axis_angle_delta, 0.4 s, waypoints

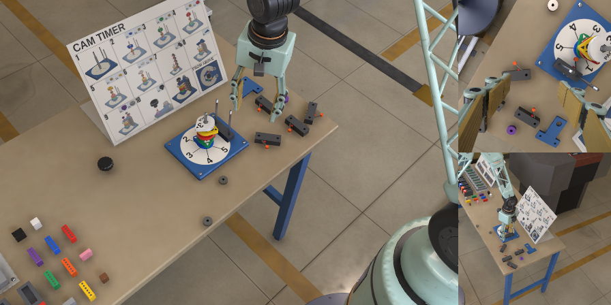R 617 -72 935, 0 1 -100, 90 44 1, 88. Camera 85 585 1860, 41 -43 -80, -68 -73 5

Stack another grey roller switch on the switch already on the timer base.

position: -3.4 -3.4 -7.3; rotation: -0.05 0.01 1.00 13.3
